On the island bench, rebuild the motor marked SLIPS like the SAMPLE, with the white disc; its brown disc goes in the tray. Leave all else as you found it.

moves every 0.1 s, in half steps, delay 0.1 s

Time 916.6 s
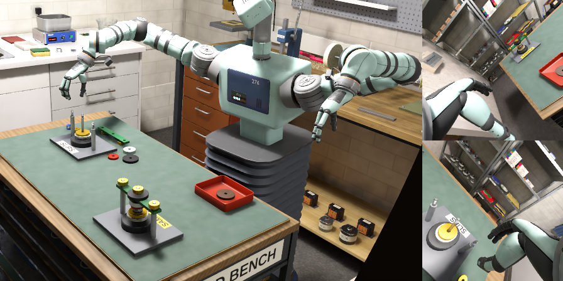C523 R386648682499600499426498432039t513513604i520564605m505565605e432604767 L579620562500600500564500577081t513510603i518411604m503410605e648591627

R463562566
R476584545
R489594524
R497594510
R501576502
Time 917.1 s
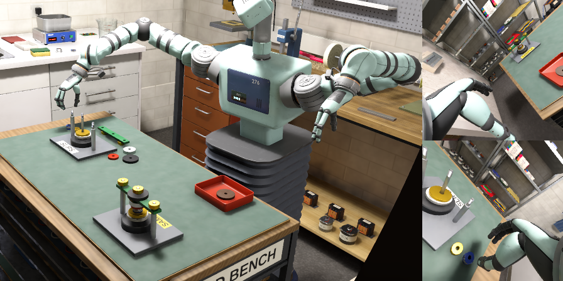C523 R377667697499600499426499432038t513514605i520565605m505565605e435606773 L579620562500600500564500577081t513510603i518411604m503410605e648591627

R502550501e489512486
R504524501e495502490
hold
hold
hold
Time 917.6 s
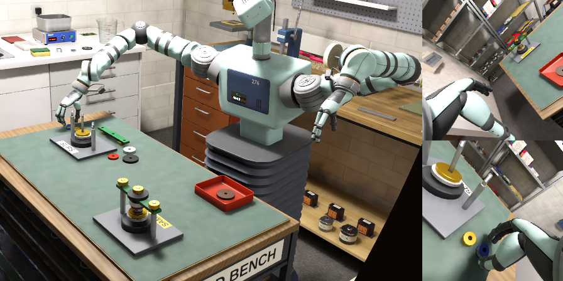C523 R377680697499600499426499432038t513514605i520565605m505565605e433608770 L579621562500600500564500577081t513510603i518411604m503410605e648591627

R500506500
R498518499t500503500i500498500m500498500
R499520502t500505500i500496500m500495500
R501516502t500505499i500496500
R502508501t500504499i500495500m500495500
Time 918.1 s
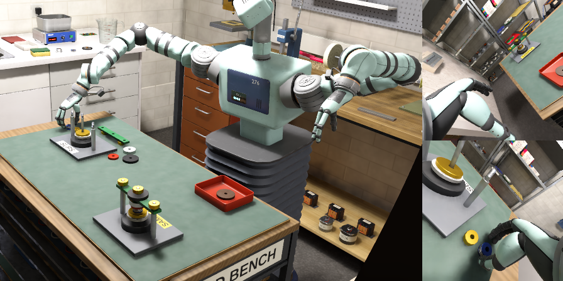C523 R377683697499600499426499432034t513516605i520563605m505563605e432610769 L579620562500600500564500577081t513510603i518411604m503410605e648591627

Rt500501500i500498500m500499500
Rt500503500m500499500
Rt499500500i500499500m500498500
Rt500504500i500496500m500495500
Rt500504500
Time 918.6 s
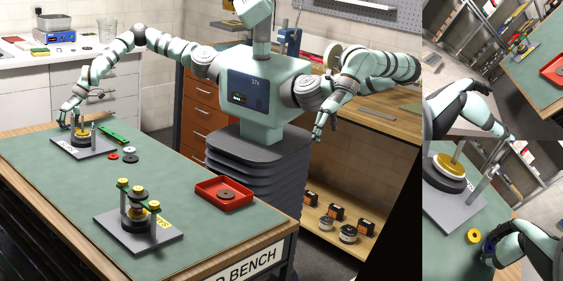C523 R377685697499600499426499432025t513521604i520559605m505558605e432610769 L579620562500600500564500577081t513510603i518411604m503410605e648591627

Ri500496500m500495500
Rt500499500i500496500m500501500
Ri500496500m500501500
Ri500495500
Rt500505499i499500500m500497499
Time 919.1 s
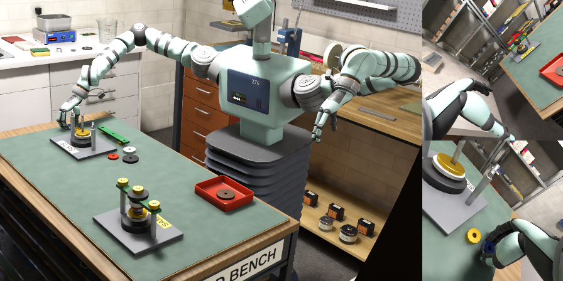C523 R377685697499600499426499432022t513520605i520553605m505556605e432610769 L579620562500600500564500577081t513510603i518411604m503410605e648591627

Rt501510498i499499499m500495498
Rt501508498i499501499m500496499
Rt501506499i500498499
Rt500506499m500496499
Rt500507499i500496500
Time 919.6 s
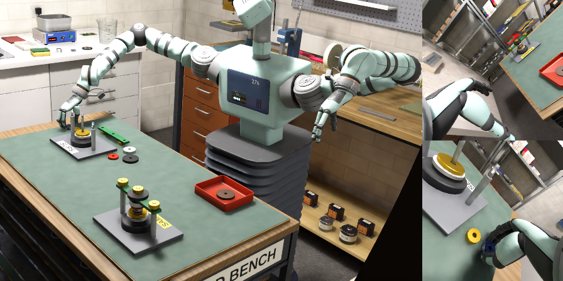C523 R377685697499600499426499432019t513523604i520555605m505555605e432610769 L579620562500600500564500577081t513510603i518411604m503410605e648591627

Ri499497499
Rt500508498i499497499
R501494502i499497499m500495499
R501484502
R502472501t500508498i500496499m500495498
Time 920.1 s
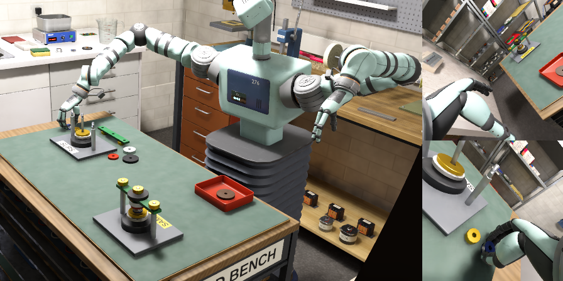C523 R377684697499600499426499432019t513523604i520554605m506555605e432610769 L579620562500600500564500577081t513510603i518411604m503410605e648591627

R502448501
R502426501t500509498
R502410501m499495498
R505406497
R510406486
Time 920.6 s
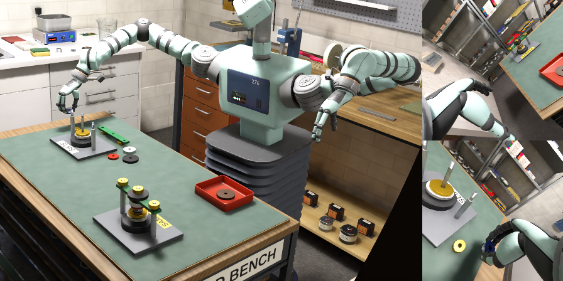C523 R377666697499600499426498432018t513523604i520554605m505555605e435606772 L579620562500600500564500577081t513510603i518411604m503410605e648591627

R517412470m500494498
R528432450t501510497
R539452432
R544472423i499496499
R547488420
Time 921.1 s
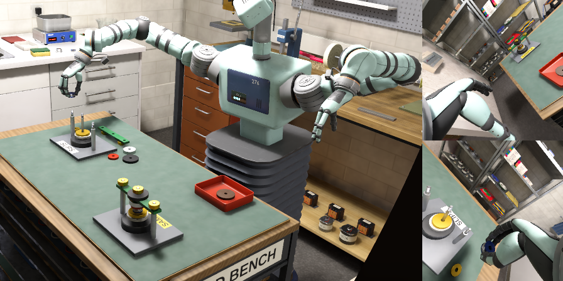C523 R384648684499600499426499432018t513524604i520554605m505555605e434603769 L579620562500600500564500577081t513510603i518411604m503410605e648591627

R548494418498500499500e478500443
R547498420
R542500431
R533504447
R521514467
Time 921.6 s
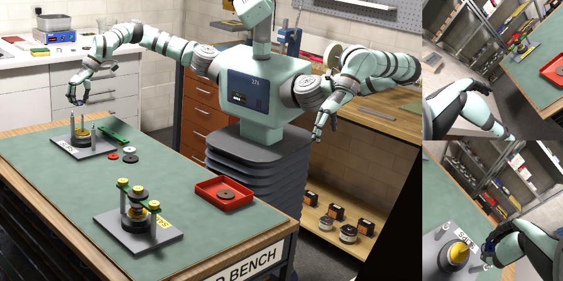C523 R396648663499600499426499432018t513524604i520554605m505555605e428604754 L579621562500600500564500577081t513510603i518411604m503410605e648591627

R511522485
R505516497
hold
hold
hold
R503500503
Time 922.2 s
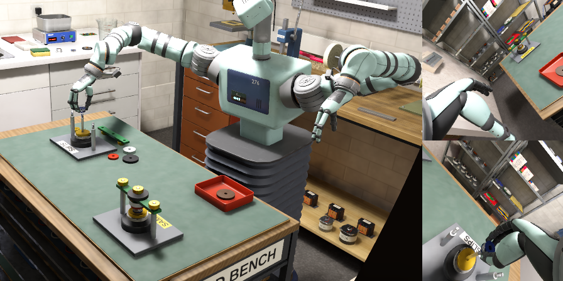C523 R398652659499600499426498432018t513524604i520554605m505555605e427606750 L579620562500600500564500577081t513510603i518411604m503410605e648591627

R503502503
R503504503
R501504502
R501502502
R501502502
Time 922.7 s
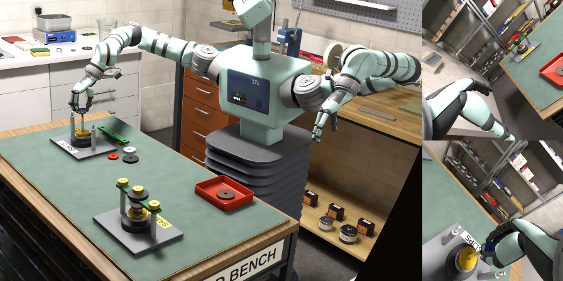C523 R398653659499600499426498432018t513524604i520554605m505555605e426606750 L579620562500600500564500577081t513510603i518411604m503410605e648591627

R501504502
Rt499510498
R501500502
hold
hold
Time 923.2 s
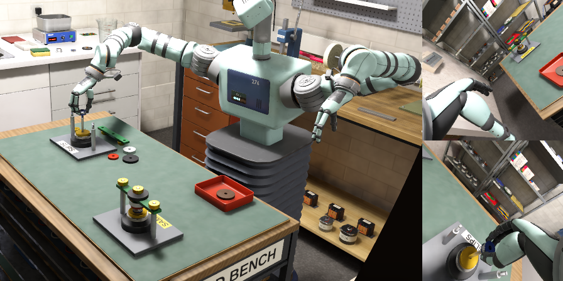C523 R398655660499600499426499432018t512523604i520554605m505555605e426606750 L579620562500600500564500577081t513510603i518411604m503410605e648591627

hold
R499510502
R499526502
R502540501
R501548502
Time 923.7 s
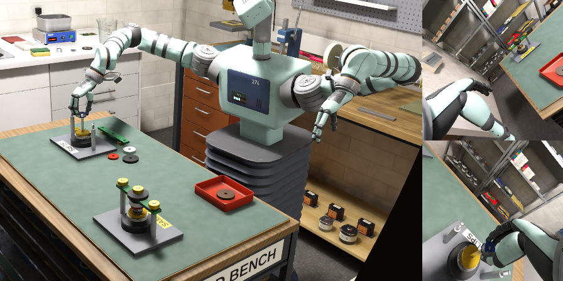C523 R398658660499600499426499432018t512523605i520554605m505555605e426608750 L579620562500600500564500577081t513510603i518411604m503410605e648591627

R501544502t501510497m500493497
R501536502
R501526502
R501516502t501508498i500497499m500495498
Rt500503500i500499500m500498500
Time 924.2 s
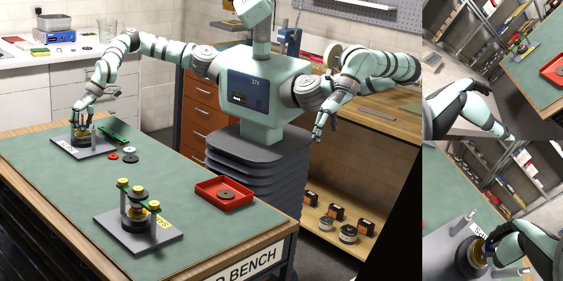C523 R398669660499600499426498432018t512523604i520553605m506555605e425612749 L579620562500600500564500577081t513510603i518411604m503410605e648591627

R502500501t500499500i500501500m500501500
Ri500502500m500501500
Rt500498500i500502500m500502500
Rt500498500i500503500m500503500
Rt500494500i500506500m500506500
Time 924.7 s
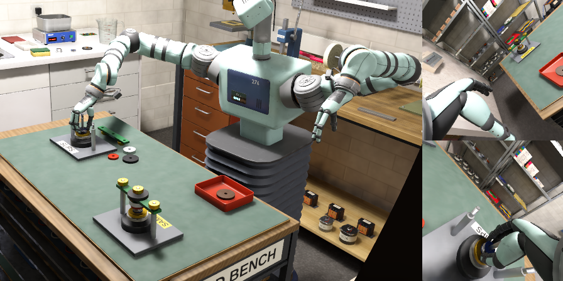C523 R398671659499600499426499432022t512521605i520555605m506556605e425612749 L579620562500600500564500577081t513510603i518411604m503410605e648591627

Rt500494500i500507500m500506500
hold
hold
hold
Ri500501500
hold
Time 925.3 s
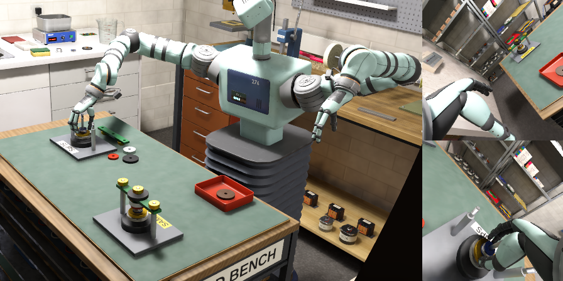C523 R398670659499600499426499432035t512515605i520563605m506563605e425612749 L579620562500600500564500577081t513510603i518411604m503410605e648591627

hold
R501480502
R501460502
R501446502
R501438502t501498500i500502500m500503500
R501434502t501494500i500506500m500506500
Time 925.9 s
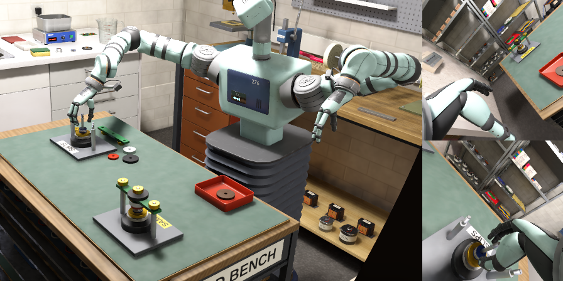C523 R398662659499600499426498432036t512515605i520564605m506563605e426610750 L579620562500600500564500577081t513510603i518411604m503410605e648591627

R502436501
R512446493t500496500e503476489
R527458485
R547474475
R565490465
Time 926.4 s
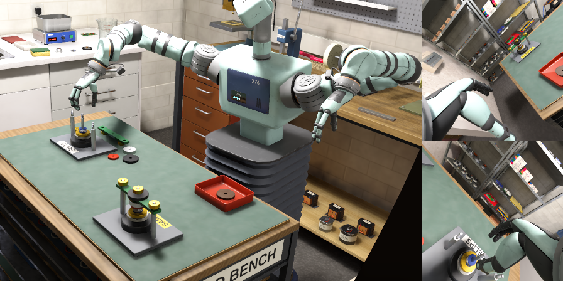C523 R403648657499600499426498432047t513509605i520569605m506569605e427604749 L579620562500600500564500577081t513510603i518411604m503410605e648591627

R576500456
R582510452
R576528456
R565550463500500500500
R547572475
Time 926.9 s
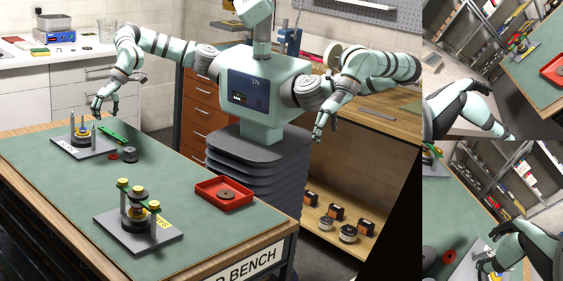C523 R423653645499600499426498433047t513509605i520569605m506569605e426604736 L579621562500600500564500577081t513510603i518411604m503410605e648591627

R527584487
R511590497
R503586503
R499564504
R499542502
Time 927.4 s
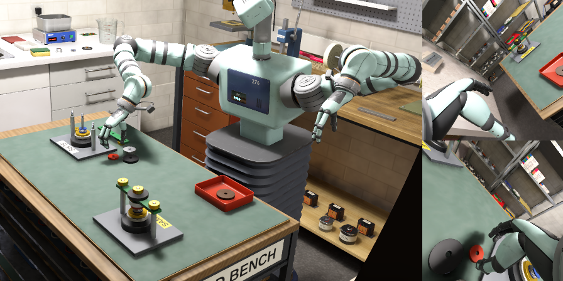C523 R428676642499600499426499433047t513509605i520569605m506569605e424614728 L579621562500600500564500577081t513510603i518411604m503410605e648591627

R501520502
hold
hold
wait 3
R497496503
hold
